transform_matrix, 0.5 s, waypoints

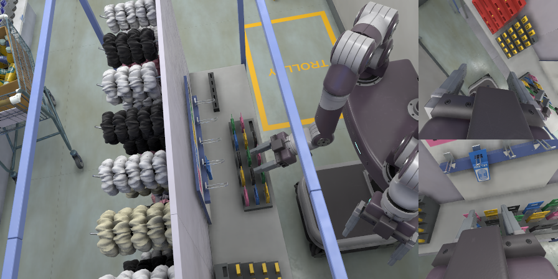R 458 39 159, 87 1 -50, 0 -100 0, 57. L 271 397 391, 28 27 -92, 71 -71 0, 94. Base. Camera 551 585 1246, 4 -51 -86, -99 12 -12
right matrix: 0.497 0.004 0.868 0.458 -0.001 -1.000 0.005 0.039 0.868 -0.003 -0.497 0.159; gripper: 0.057
left matrix: 0.649 0.709 0.277 0.271 0.654 -0.705 0.273 0.397 0.389 0.004 -0.921 0.391; gripper: 0.094
base: 0.000 0.000 0.000

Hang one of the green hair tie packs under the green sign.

right matrix: 0.499 0.003 0.867 0.417 0.000 -1.000 0.004 0.036 0.867 -0.002 -0.499 0.123
left matrix: 0.648 0.709 0.278 0.271 0.654 -0.706 0.273 0.397 0.390 0.005 -0.921 0.391
